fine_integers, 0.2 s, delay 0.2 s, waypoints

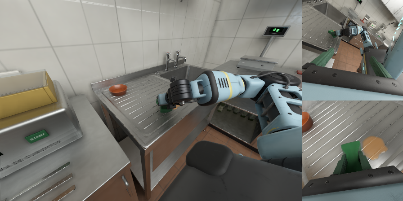R 484 -413 47, 60 -33 -72, -49 -87 -1, 37. L 383 42 342, -20 -91 -37, -93 5 37, 110. Camera 199 -60 372, 61 -55 -57, -67 -74 0
48383,-41281,4721,26681,-7106,10728,3702,38260,4185,34194,15508,-12754,6203,11000

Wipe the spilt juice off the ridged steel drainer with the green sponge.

48129,-41388,4555,26750,-6996,10716,3503,38315,4205,34162,15509,-12752,6196,11000
